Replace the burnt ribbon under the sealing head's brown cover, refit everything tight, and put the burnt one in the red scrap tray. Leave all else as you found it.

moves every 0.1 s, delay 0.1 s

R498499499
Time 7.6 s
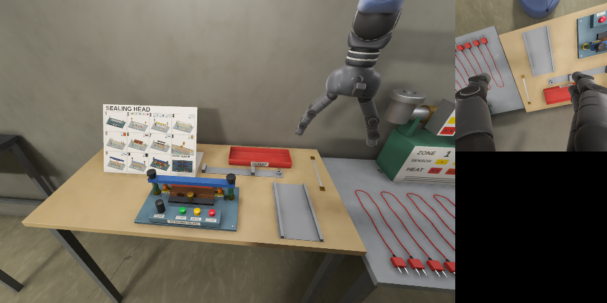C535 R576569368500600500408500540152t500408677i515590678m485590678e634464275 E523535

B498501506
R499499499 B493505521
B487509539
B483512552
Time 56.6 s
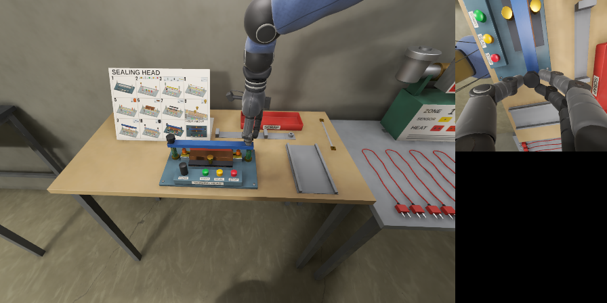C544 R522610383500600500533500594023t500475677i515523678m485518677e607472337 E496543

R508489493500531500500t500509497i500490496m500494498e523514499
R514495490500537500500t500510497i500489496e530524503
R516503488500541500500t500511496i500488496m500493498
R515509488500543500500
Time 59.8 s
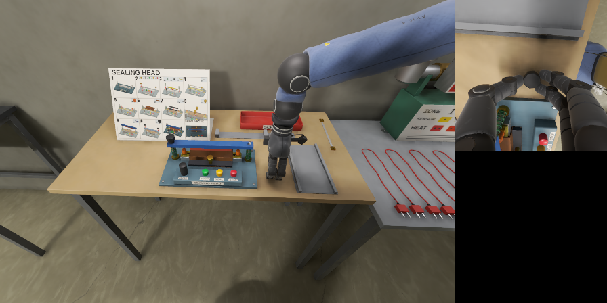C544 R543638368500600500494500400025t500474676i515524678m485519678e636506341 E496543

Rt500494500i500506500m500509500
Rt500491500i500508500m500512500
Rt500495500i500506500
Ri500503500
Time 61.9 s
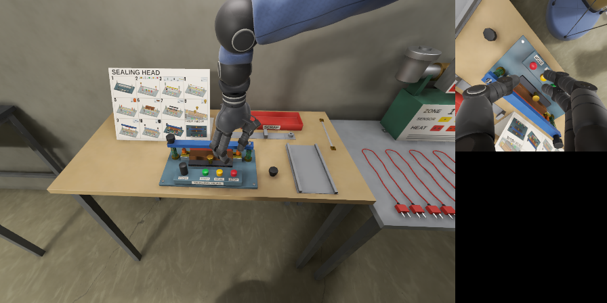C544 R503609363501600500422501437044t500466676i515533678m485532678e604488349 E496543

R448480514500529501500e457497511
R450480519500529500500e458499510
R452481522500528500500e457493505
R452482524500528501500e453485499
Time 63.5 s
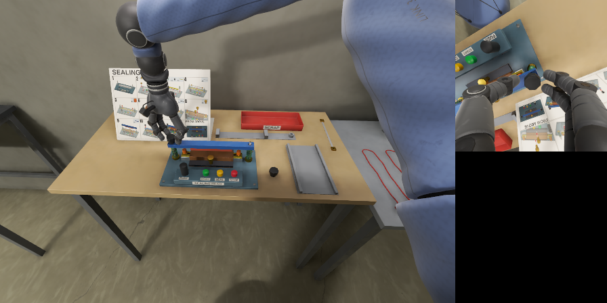C544 R451614387500600500415500553044t500466676i515533678m485532678e553498363 E496543

hold
hold
hold
R500499498t500502501i500497500m500498501
R500500498t500504501i500495500m500496501
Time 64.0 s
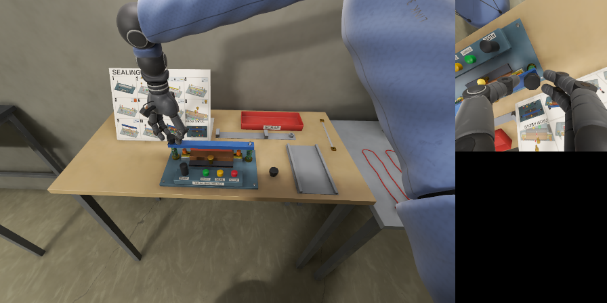C544 R451615387500600500415500553044t500466676i515533678m485532678e553498363 E496543

R500500498t500505500i500495500m500495500
Rt500506500i500495500m500494500
R500499499500497500500t500506500i500495500m500494500e498498499
R499499499500493500500t500506500i500495500m500495500
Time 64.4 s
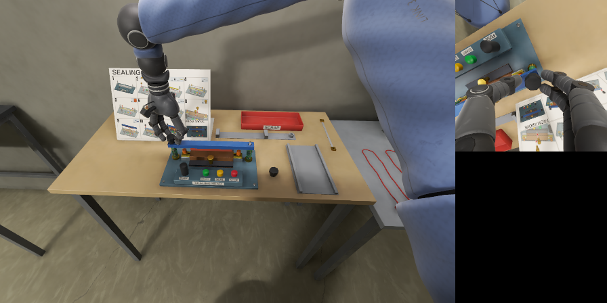C544 R451615387500600500415500553034t500471677i515527678m485528678e553498363 E496543

R499499499500484500500t500506500i500495500m500494500
R500499499500475500500t500506500i500500499m500500499
R500499500500463500500t500505498i500496498m500495498e494488494
R499499500501453500500t500513494i500488496m500488496
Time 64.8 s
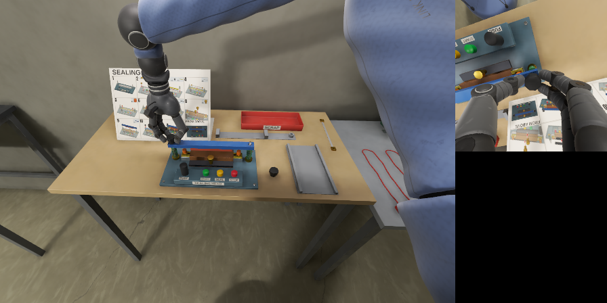C544 R451615387500600500406500533025t500477677i515524679m485525679e553496362 E496543

R498499500501449500500t500521490i500481494m500480493
R498498500500448500500t500523490i500481494m500480493e490484490
R499498500500448500500t500524490
R498498499500448500500e489482489
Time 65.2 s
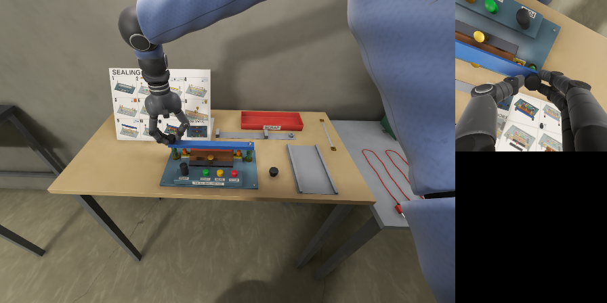C544 R451615388500600500407500464022t500478676i515522678m485523678e549488358 E496543

R498498499500448500500
R498498499500448500500e487483488
R497498498500448500500
R497499498500448500500e486483487
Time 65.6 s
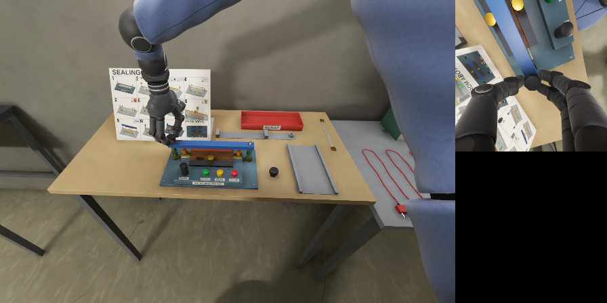C544 R451615388500600500457500410022t500478676i515522678m485523678e545480353 E496543

R497499498500448501500
R498499497500448501500e485484486
R498499497500448500500
R498499496500448500500
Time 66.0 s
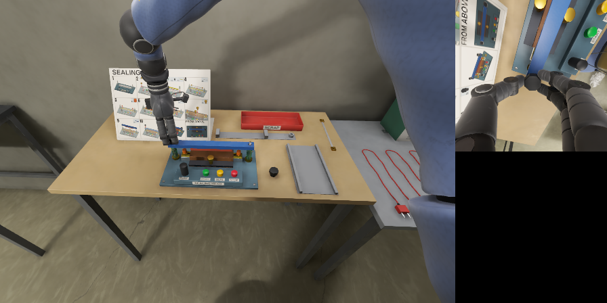C544 R450615388500600500531500405022t500478676i515522678m485522678e539473346 E496543

R498499496500448501500e484486485
R498499496500448501500
R499499495500448500500
R499499495500448500500
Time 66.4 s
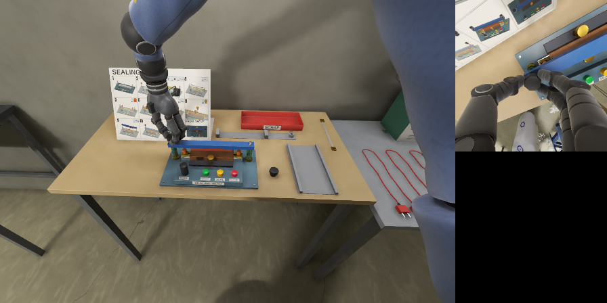C544 R450614388500600500588500452022t500478676i515522678m485522678e532465339 E496543

R500499495500448500500e480488483
R500499495500448500500e479489482
R501499495500448500500e479491483
R501499495499448500500e479492484
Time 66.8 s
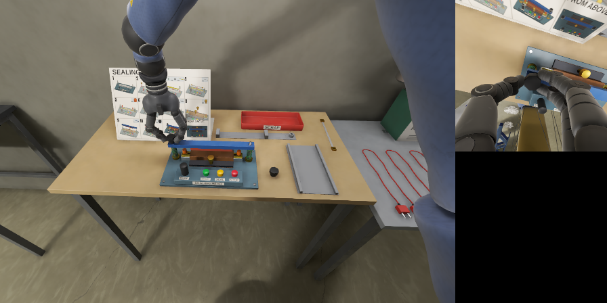C544 R450614387500600501597500525022t500478676i515522678m485522678e524459331 E496543

R502499495499449500500e479493484
R502499496499451500500e484496488
R502499496499457500500e499502501
R502499496499465501500e513507513
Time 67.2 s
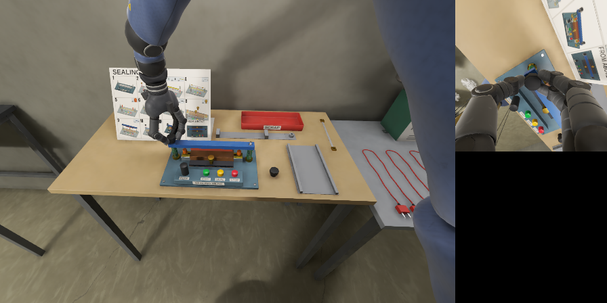C544 R450614387500600500554499584022t500478676i515522678m485523678e516455324 E496543

R502500497500475501500e517508517
R502499497500484500500e514508515
R501499497499492499500
hold
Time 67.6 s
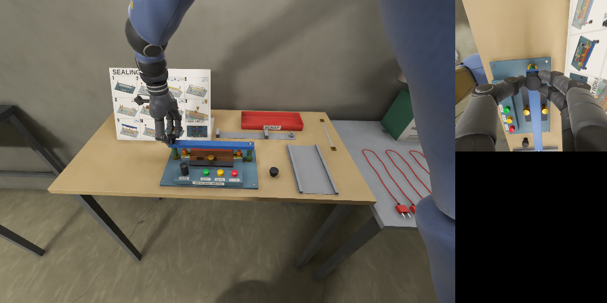C544 R450614387500600501518499598022t500479676i515523678m485523678e521457328 E496543

hold
R500499499500500500500
hold
hold
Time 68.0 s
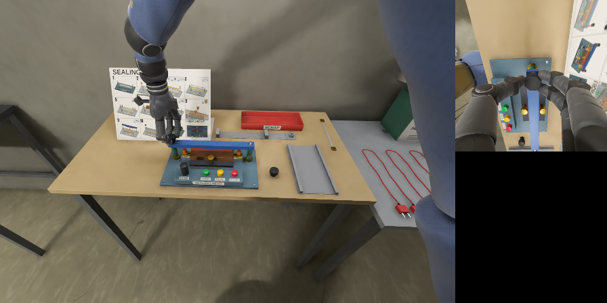C544 R450614387500600500514500599022t500478676i515522678m485523678e521457328 E496543

hold
R500499499500500500500
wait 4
R500499498500503500500t500512495i500491497m500490497e504505507
R501499497499507500500t500501500i500499500m500499500e510508512
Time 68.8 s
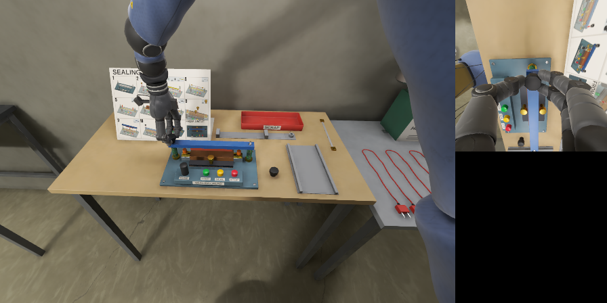C544 R450614387500600501514499599022t500478676i515522678m485523678e521457328 E496543

R501499497499513500500t500498500i500501500m500501500e520514521
R500500498500522500500t500497500i500502500m500502500e529523531
R499500498500535500500t500496500i500503500m500503500e534532538
R499499499499546499500
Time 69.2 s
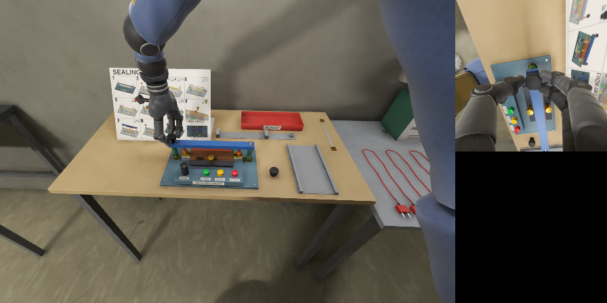C544 R450614387500600500532500595027t500476677i515525678m485526678e529462335 E496543

R499498500500552499500t500498500
R497498499500553499500t500498500m500500499
R497499499500552500500
R498500501500552500500
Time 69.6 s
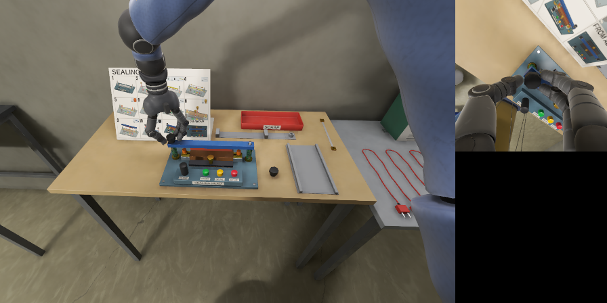C544 R450614387500600500587500550032t500473677i515527678m485528678e539471346 E496543

R499499501500553499500
R499499501500552499500
R499499500500552499500e508520514
R500499500500552500500
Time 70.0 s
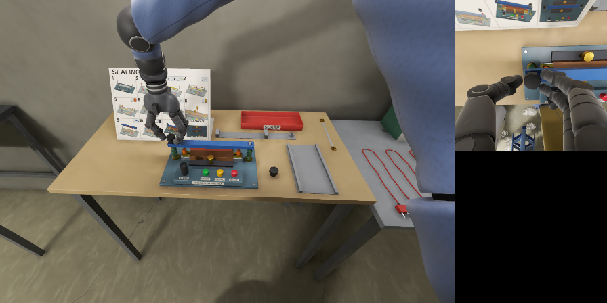C544 R449614387500600500597500477033t500472677i515527678m485527678e544480353 E496543

R500499500501552500500
R500500500500552499500e506520512
R500499500500549499500
R500499500500546499500e503513507
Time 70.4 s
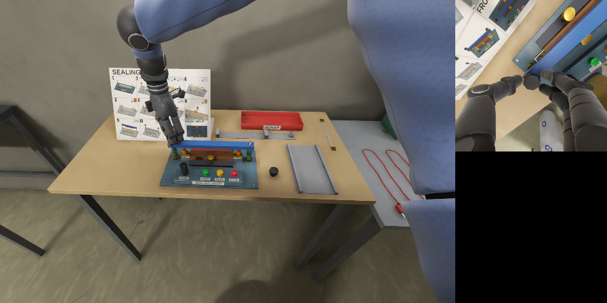C544 R450614388499600500554500416033t500472677i515527678m485527678e549488358 E496543

R500499499500546500500e503510505
R500499499500549500500
R500498499500551500500
R500499499500552500500e505519509
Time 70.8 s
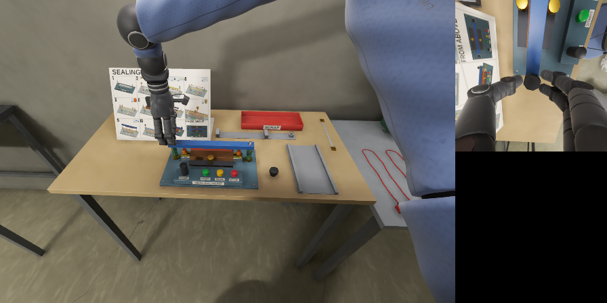C544 R450614388500600500488500401033t500472677i515527678m485527678e551493361 E496543

R501499499500552499500
R501499498500551499500
R500499497500550500500e504518508
R499499497500550500500
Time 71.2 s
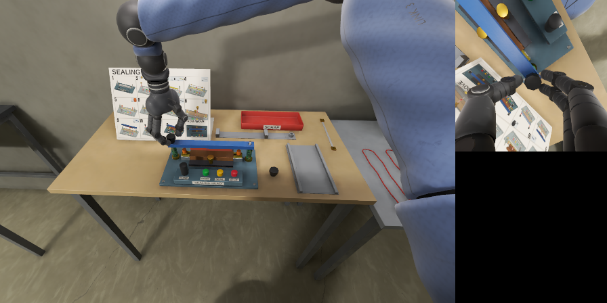C544 R451614388500600500423500436033t500472677i515527678m485527678e554500364 E496543

R499499497499550500500e502516507
R499499498500550500500
R499499498500550500500
R499500497500550500500e501516505
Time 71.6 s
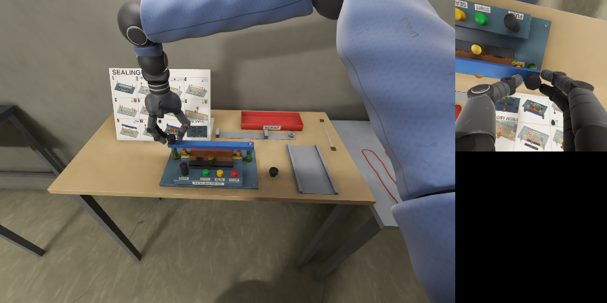C544 R451615387500600500400500503033t500472677i515527678m485527678e555507367 E496543

R499499498500548500500e499507502
R499499497500541499500e496489496
R499498497500532500500e493475491
R499499498500522500500e494474490
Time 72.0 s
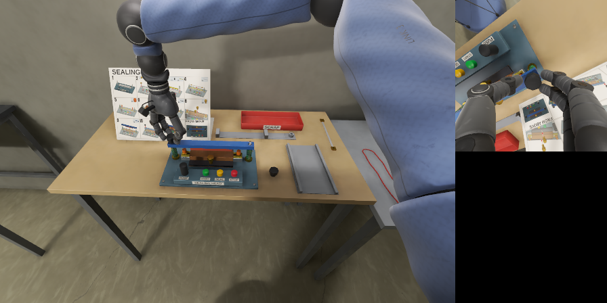C544 R451614387500600500424500565033t500472677i515527678m485527678e555508367 E496543

R499499499500513500500e495482492
R499499499500506500500
hold
hold
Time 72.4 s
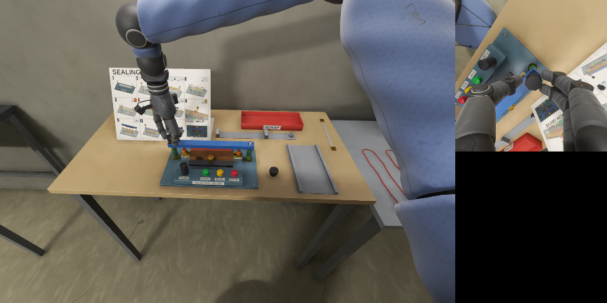C544 R451614387500600500441500581033t500472677i515527678m485527678e553500364 E496543

R499498499500499500500t500506500i500494500m500496501
R499498499500498500500
R499499499500496500500i500498500m500496501
R499499499500492500500t500506500i500500499m500500499
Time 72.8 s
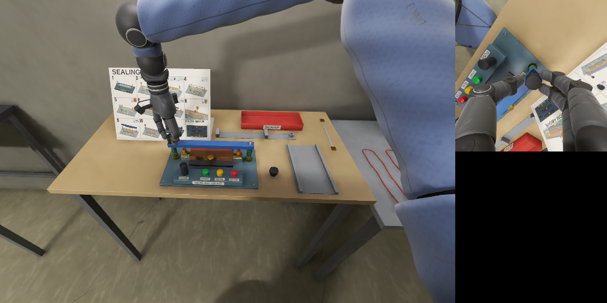C544 R451614387500600500440500580027t500476677i515525679m485525679e553499364 E496543

R500499499500484500500t500505498i500494498m500496498e498495498
R500499499500474500500t500509496i500490497m500492497
R499499500500463500500i500490497e496489495
R499499500500454500500t500509497i500489497m500491498
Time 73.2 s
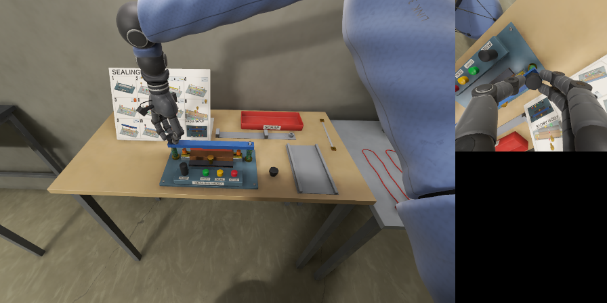C544 R451614387500600500424500564024t500478677i515525678m485525678e553497363 E496543

R500499500500450500500t500511496m500491498e493484492
R500499499500449500500t500512495i500489497m500491497
R499499499500449500500e492484491
R499499499500449500500
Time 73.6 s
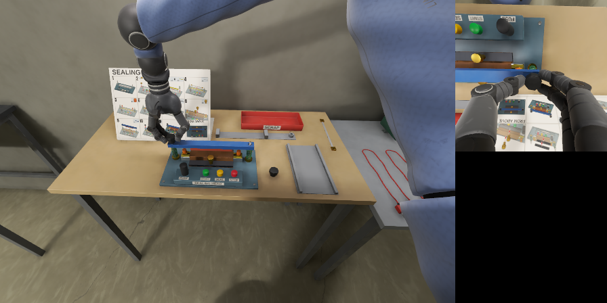C544 R451614388500600500400500500023t500478676i515524678m485523678e551490359 E496543

R499499499500449500500e489483489
R498499499500448500500
R498499499500447500500e487483488
R498499498500446500500
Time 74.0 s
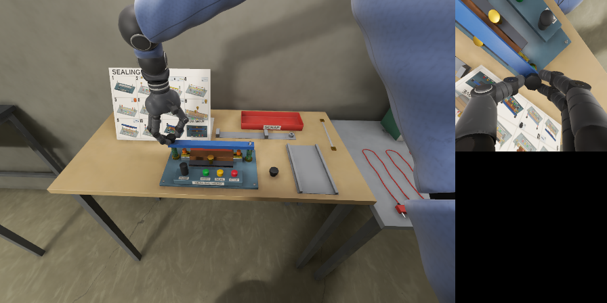C544 R451614388500600500426500432023t500478676i515523678m485523677e547483354 E496543

R498499498500446500500e486483487
R498499498500446500500
R498499498500447501500e485483486
R498499497500447501500
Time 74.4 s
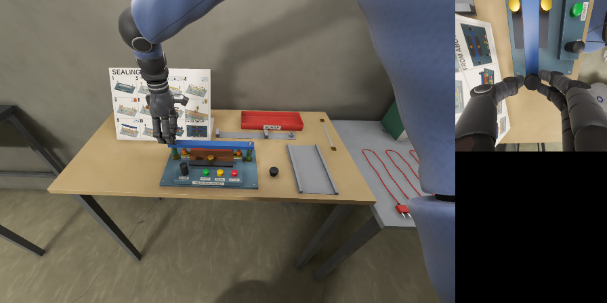C544 R450614388500600500496500400023t500477676i515522678m485522677e541475348 E496543

R499499497500446500500
R499499497500445500500e482485484
R499499496500444501500
R499499496500444501500e480486482
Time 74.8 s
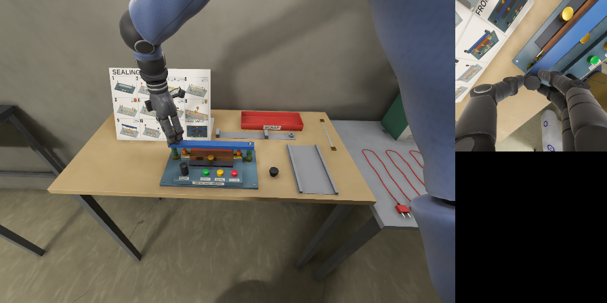C544 R450614388500600500568500426023t500477676i515522678m485522677e534467341 E496543

R499499496500444500500e478486481
R499499496500444500500e477488482
R500500496500444500500e478489483
R501500496500444501500e478490482
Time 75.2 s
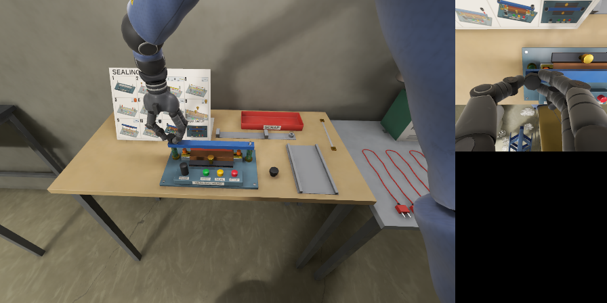C544 R450614388500600500600500499023t500477676i515522678m485522677e526460333 E496543

R501500496500444501500
R501500496500447500500
R501500496500450500500e485497490
R501500496499456500500e499502502
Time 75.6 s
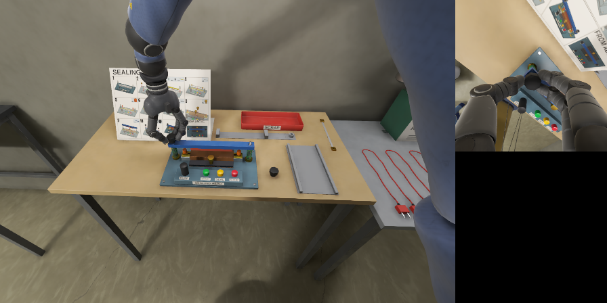C544 R450614387500600500571500571023t500477676i515523678m485522677e517456324 E496543

R502500497499464500500e513507514
R502500497500473500500e518509517
R501500497500482500500e516509516
R501499497499491500500
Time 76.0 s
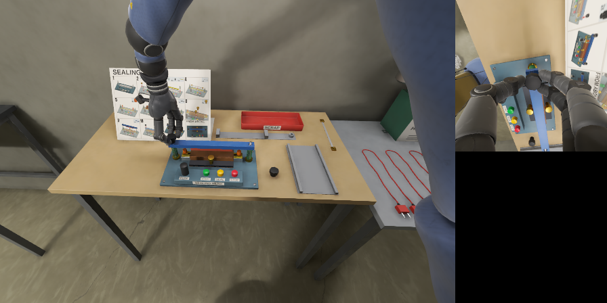C544 R450614387500600500524500597023t500478676i515523678m485523677e519456326 E496543

R501500498499497500500
hold
hold
R500499499500500500500
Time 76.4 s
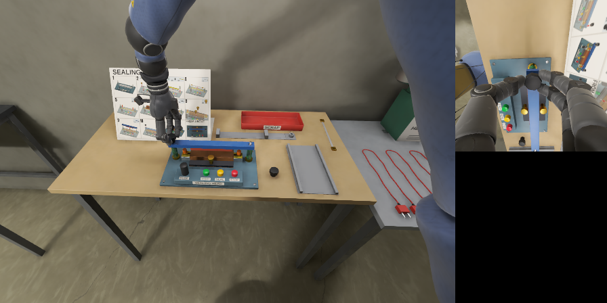C544 R450614387499600500515500599023t500478676i515523678m485523677e522457328 E496543

hold
hold
hold
R500499499500500500500
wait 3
R500499498500503500500t500511496i500491497m500493498e503505506
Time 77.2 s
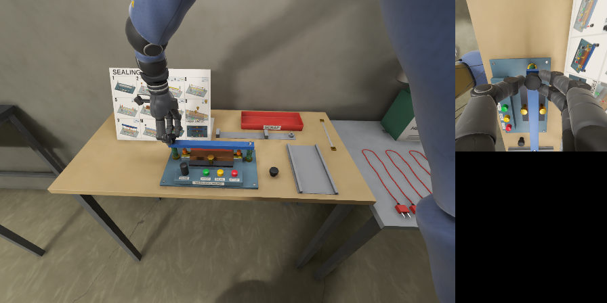C544 R450614387499600501514500599023t500478676i515523678m485523677e522457328 E496543

R500500497499506499500t500505499i500496499m500497500e508508512
R500500498499513499500t500499500i500501500m500501500e518514521
R500500498500522500500t500498500i500502500m500501500e528523531
R499500498500535500500t500497500i500503500m500503500e535531538
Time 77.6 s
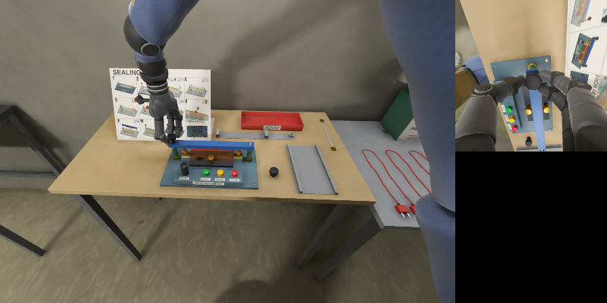C544 R450614387500600500527500596026t500477676i515525678m485525678e526459332 E496543

R499499499500547500500
R498499500500552499500t500498500
R497498499500552499500m500499500
R497498500500552499500
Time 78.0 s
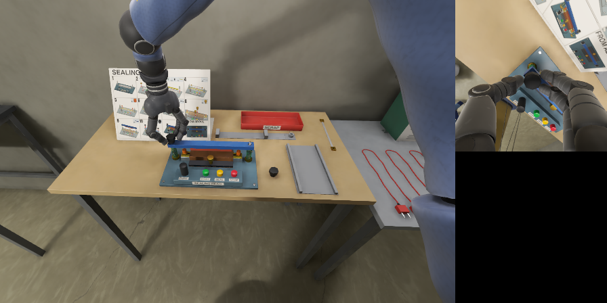C544 R450614387500600500581500558031t500474676i515527678m485527678e537470344 E496543

R499499500500553500500t500499500
R499500501500553500500
R499499501500552500500t500498500m500501500
R499499500500552499500e506520513
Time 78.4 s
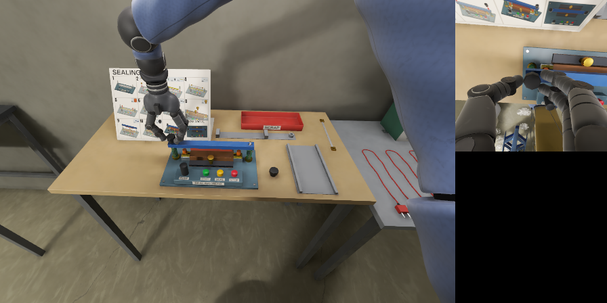C544 R450614388499600500599501486031t500473676i515527678m485526678e544478351 E496543

R499499500500552499500
R499499500500552499500
R500500500500552500500e507520512
R501499500500549500500
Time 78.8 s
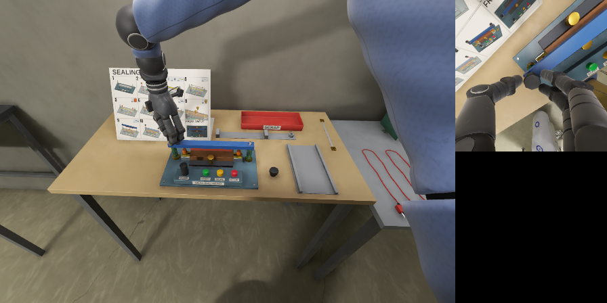C544 R450614388500600500562500421033t500472676i515527678m485527678e548486357 E496543

R501499500500546499500e504514508
R500499499500546499500e502511506
R499499499500549499500
R500499499500551500500e506517508
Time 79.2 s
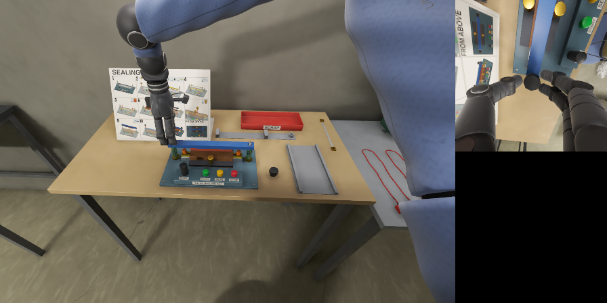C544 R450614388500600500498500400033t500472676i515527678m485527678e550492360 E496543

R501499499500552500500
R501499498500552500500
R500499498500551499500e504518509
R500499497500550499500
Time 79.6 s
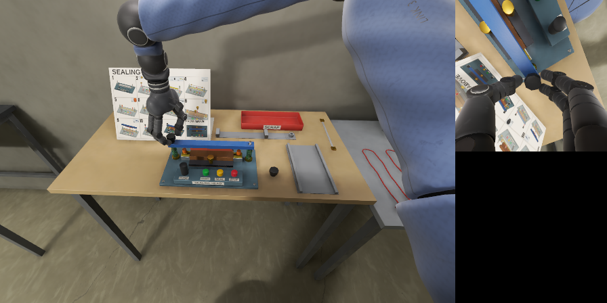C544 R451614388500600500429500429033t500472676i515527678m485527678e553499363 E496543

R499499498500549500500
R500500497500550500500e504517506
R500499498500550500500
R499498497500550500500
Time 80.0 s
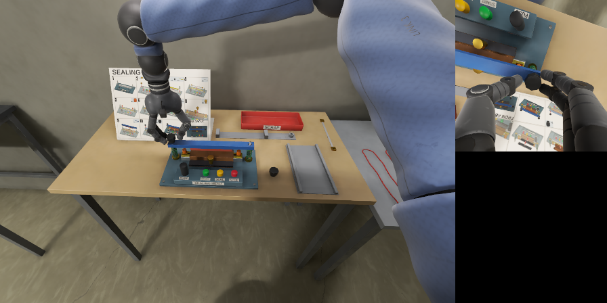C544 R451614387500600500400500494033t500472676i515527678m485527678e555505366 E496543

R499499497500550500500e501515506
R499499498500548500500e499507503
R498500498499541500500e495489496
R498499498499531500500e493475490
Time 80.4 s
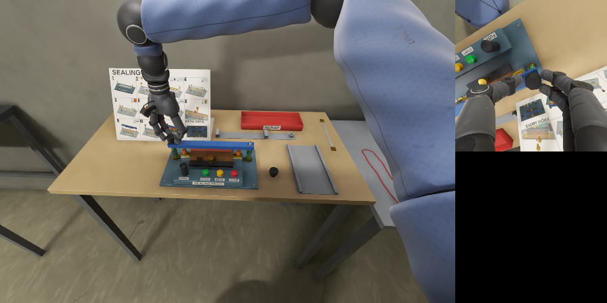C544 R451614387500600500420500560033t500472676i515527678m485527678e556510368 E496543

R499498498500522499500e493475490
R499498498500514500500e495482493
hold
hold
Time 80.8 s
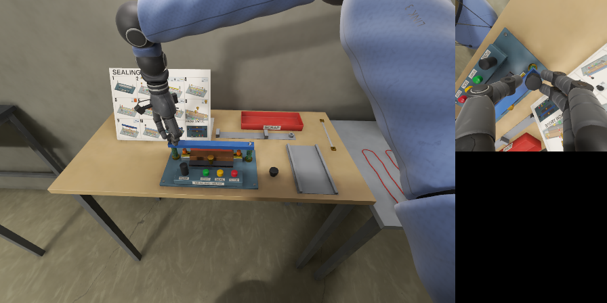C544 R451614387500600500441500580033t500472676i515527678m485527678e554500364 E496543

hold
hold
Rt500504500i500494499m500495500
R499499499501498500500
R499499499501495500500t500504500i500495500
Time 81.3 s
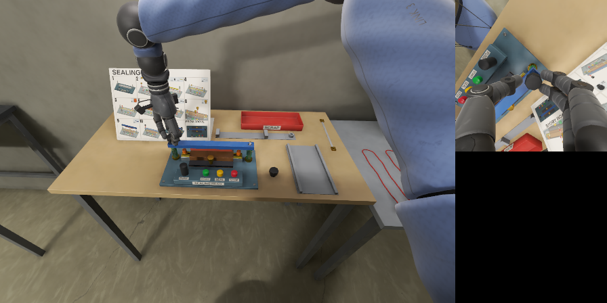C544 R451614387500600499440500580031t500473676i515526678m485526678e554500364 E496543

R500499499500492500500t500504500i500501500m500501500
R500499498500484500500t500504500
R500499499500475500500t500502499i500496499m500497499e496492496
R500499499500464499500t500505498i500491498m500491498
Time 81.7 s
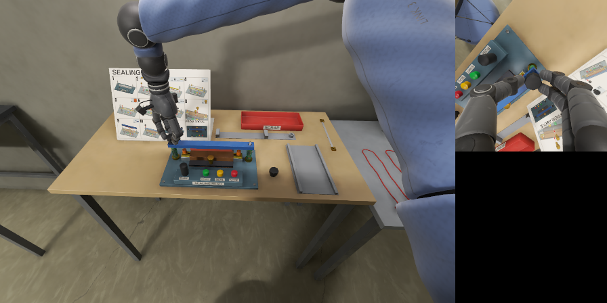C544 R451614387499600500430500572027t500477677i515526678m485525678e554499363 E496543

R499499500500455500500t500509496i500487496m500487496
R500499500500450500500t500510496e494485492
R500499499500448500500t500511496
R500498499500449500500i500490497m500490497e491483490
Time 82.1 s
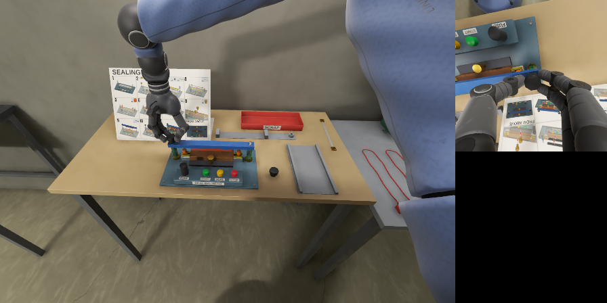C544 R451614387500600500402500519023t500478676i515523678m485523678e552492360 E496543

R499499499500449500500
R499499499500449500500e490483490
R499498499500448500500
R499499499500447500500e488483488
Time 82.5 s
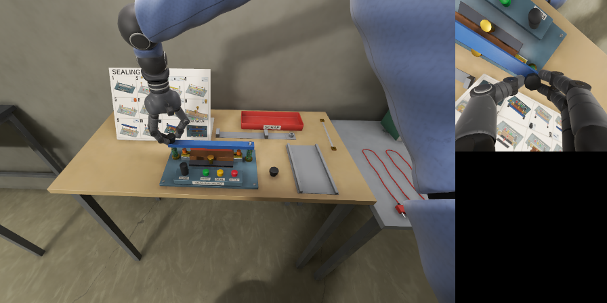C544 R451614388500600500415500447023t500477676i515523678m485523678e548484355 E496543

R499499499500446500500
R499499498500447500500e486483487
R498499498500447500500
R498499498500446500500e484483486
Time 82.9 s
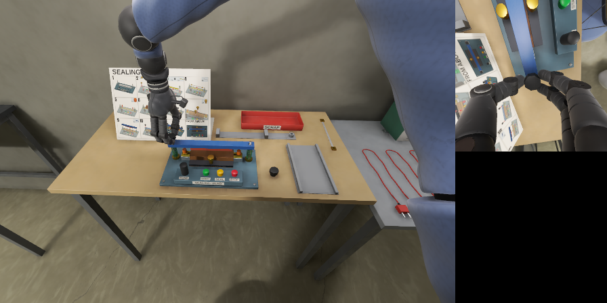C544 R451614388500600500476500403023t500477676i515522678m485522678e543476350 E496543

R499499498500446501500
R499499497500446501500e484484484
R499499497500446500500
R499499497500445500500
